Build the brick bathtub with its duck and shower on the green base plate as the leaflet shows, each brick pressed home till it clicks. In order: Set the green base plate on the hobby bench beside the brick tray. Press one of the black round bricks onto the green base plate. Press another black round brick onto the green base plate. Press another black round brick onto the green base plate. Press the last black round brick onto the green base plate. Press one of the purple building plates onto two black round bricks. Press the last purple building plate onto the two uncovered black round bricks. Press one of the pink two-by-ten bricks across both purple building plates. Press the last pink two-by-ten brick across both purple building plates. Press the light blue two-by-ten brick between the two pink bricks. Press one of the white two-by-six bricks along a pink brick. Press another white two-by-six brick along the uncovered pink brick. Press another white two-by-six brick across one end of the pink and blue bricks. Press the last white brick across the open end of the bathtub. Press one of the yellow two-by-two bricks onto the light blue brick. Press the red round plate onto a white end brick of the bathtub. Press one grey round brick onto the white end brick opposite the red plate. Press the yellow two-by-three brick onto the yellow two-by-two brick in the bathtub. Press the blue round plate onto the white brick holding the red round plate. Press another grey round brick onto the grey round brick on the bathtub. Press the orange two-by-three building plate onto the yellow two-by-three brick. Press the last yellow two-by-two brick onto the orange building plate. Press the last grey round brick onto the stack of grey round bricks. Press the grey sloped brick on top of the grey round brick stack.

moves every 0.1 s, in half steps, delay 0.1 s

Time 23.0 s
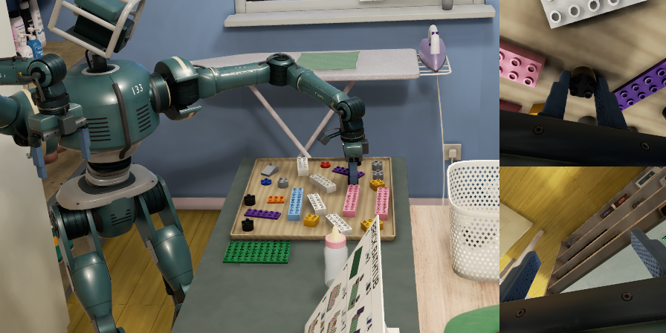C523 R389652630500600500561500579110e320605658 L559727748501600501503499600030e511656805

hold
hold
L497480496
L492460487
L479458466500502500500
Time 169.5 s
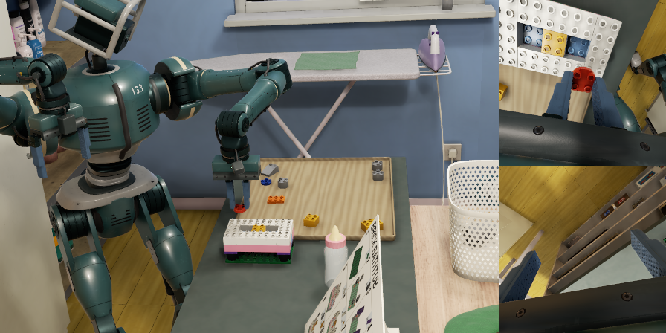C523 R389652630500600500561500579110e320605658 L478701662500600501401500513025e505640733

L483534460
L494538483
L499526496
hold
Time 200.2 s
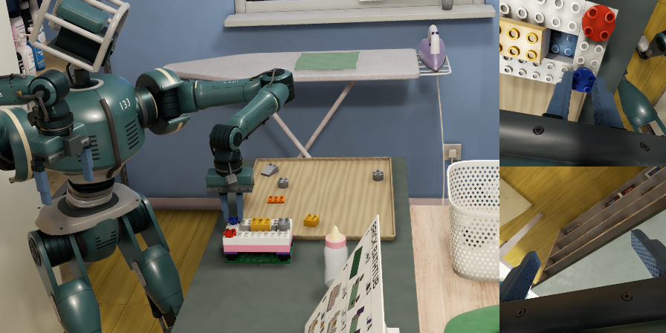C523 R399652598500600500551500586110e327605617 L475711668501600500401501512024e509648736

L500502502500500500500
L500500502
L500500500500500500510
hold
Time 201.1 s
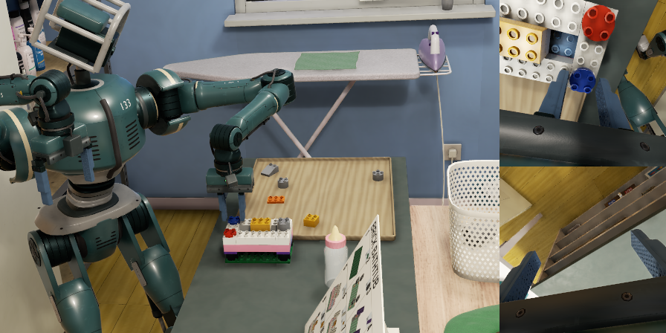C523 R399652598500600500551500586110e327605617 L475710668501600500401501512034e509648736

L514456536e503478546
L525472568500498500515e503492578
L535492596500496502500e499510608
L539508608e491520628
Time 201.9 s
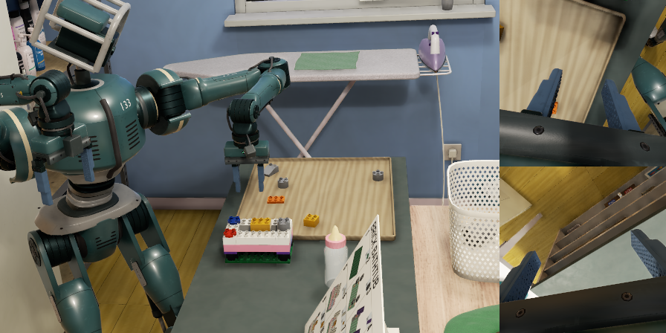C523 R399652598500600500551500586110e327605617 L487705699500600500400500509049e505650773

L543518614500498500500
L541518612502496500500
L541518614502496500500
L541518612500496500500e407530579
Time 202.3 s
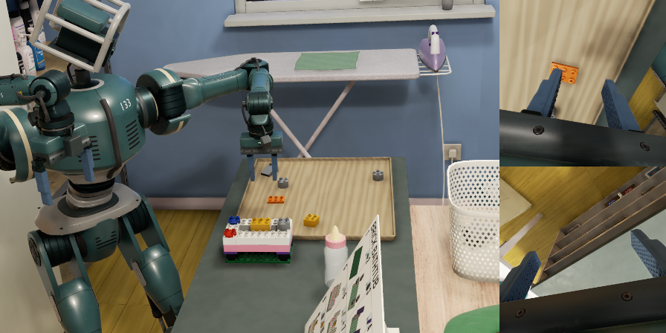C523 R399652598500600500551500586110e327605617 L496709723500600500400500507049e490657798

L537516600e417526561
L531516584500498500500e432520543
L523522562502498500500
L516526542
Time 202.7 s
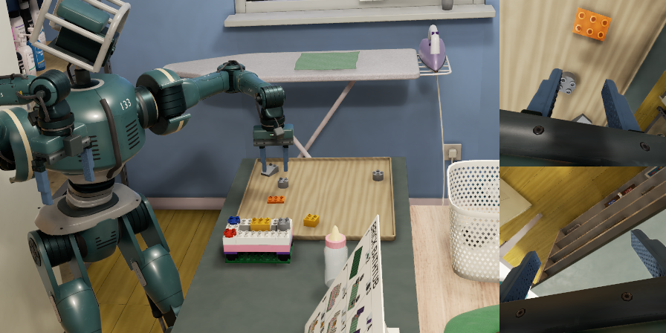C523 R399652598500600500551500586110e327605617 L504712744500600499400500505049e472662813

L508518522
hold
hold
hold
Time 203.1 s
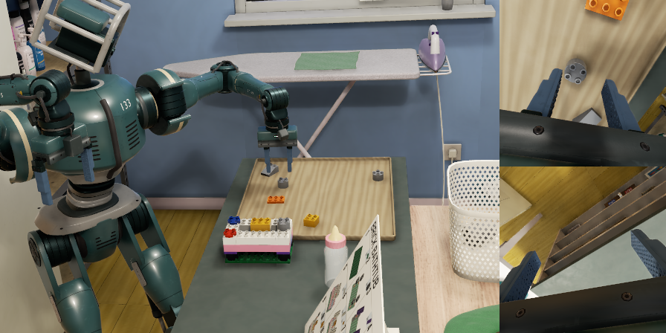C523 R399652598500600500551500586110e327605617 L506716750500600500400500505049e468662815

hold
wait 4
L510524508
L516546514500500498500
L512556512
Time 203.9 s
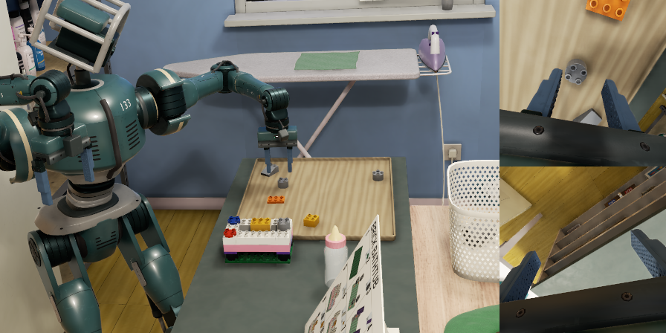C523 R399652597500600500551500586110e327605617 L507717750500600500400500505049e468662815

L504548504e500504500
L500530500
hold
hold
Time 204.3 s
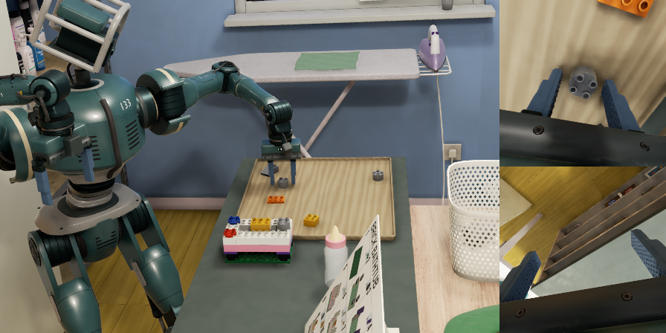C523 R399652598500600500551500586110e327605617 L509727751501600500400501505049e468662815

L500498500500500500469
hold
L500500500
hold
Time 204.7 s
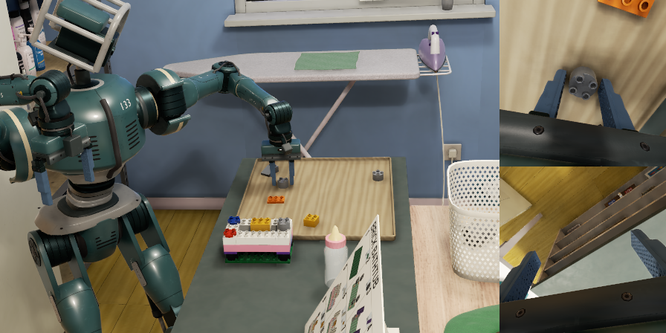C523 R399652598500600500551500586110e327605617 L509727751501600500400501505036e468662815

hold
hold
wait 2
L500480490500498500500
L500462476
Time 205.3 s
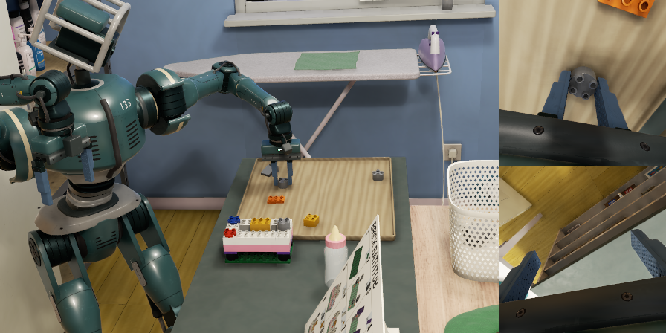C523 R399652598500600500551500586110e327605617 L508727751501600500400501505030e468662815

L499458450500498500500
L499462426500496500500
L499466398500494500500
L499468378500494500500
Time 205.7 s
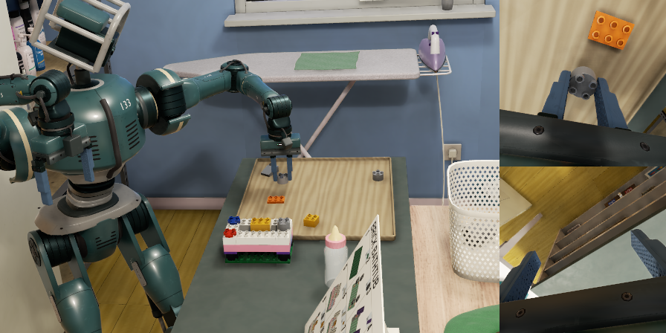C523 R399652598500600500551500586110e327605617 L508718739501600500400501502030e476661810

L498468368500492500500
L496468368500492500500
L496468368498492500500
L496468368498494500500e563462377
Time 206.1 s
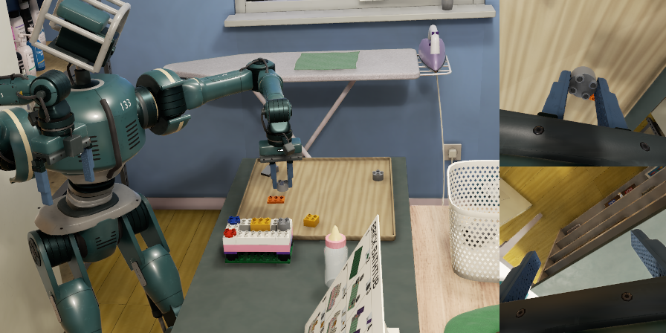C523 R399652598500600500551500586110e327605617 L507711712501600501400501496030e497655790

L498468368500494500500
L498466368500492500500
L497468368498492500500
L497470372498494498500
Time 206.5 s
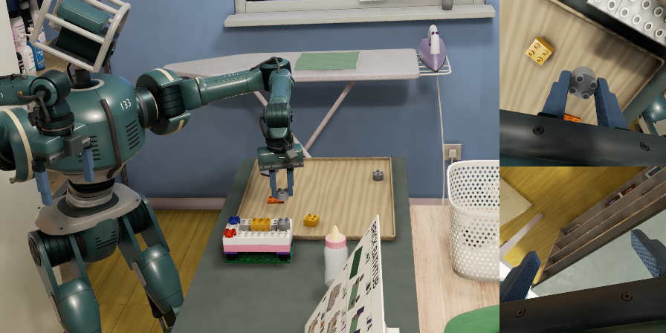C523 R399652597500600500551500586110e327605617 L507705684500600501400500491030e508647763

L497476390498496498500
L497484412500496500500
L499500438500496500500
L502516460
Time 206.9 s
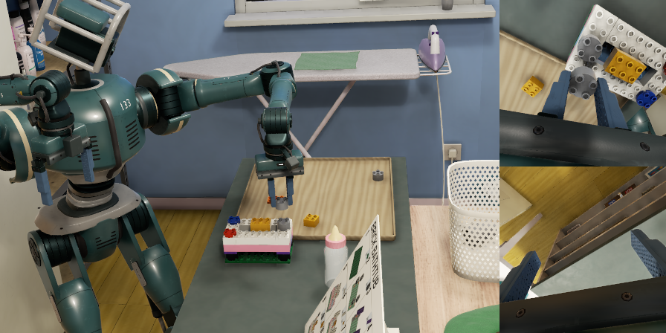C523 R399652597500600500551500586110e327605617 L506700662500600501401500487030e509644740

L502516480
hold
L500500500498500500500
hold
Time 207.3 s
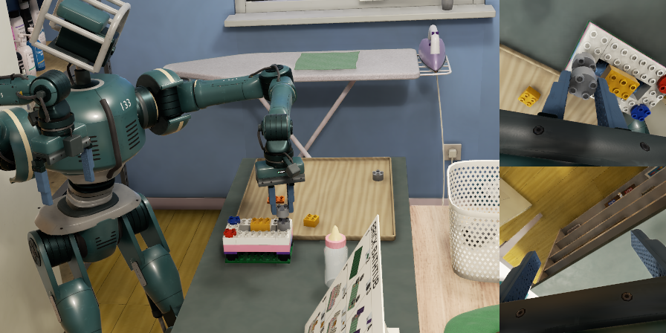C523 R399652598500600500551500586110e327605617 L506702658501600500401501487030e508644734

L500500500
L500502496
L502504492
L502506492
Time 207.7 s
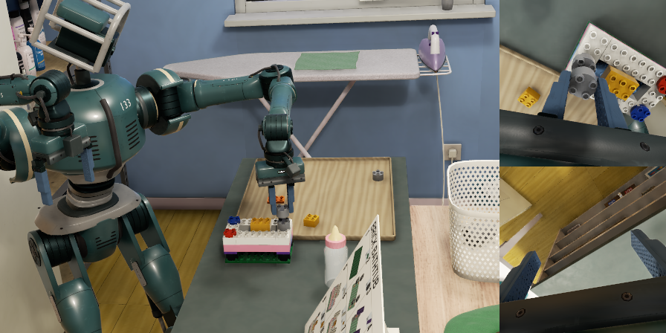C523 R399652598500600500551500586110e327605617 L506703658500600500401500486030e508645734

L502506492
L502508496
L502510498
L502516500e500500500
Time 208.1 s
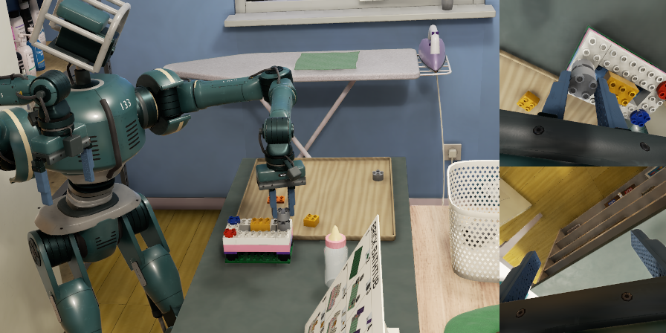C523 R399652598500600500551500586110e327605617 L506704656500600500401500486030e508645732

L500518502e500500498
L500520504502500502500
L500526504
hold
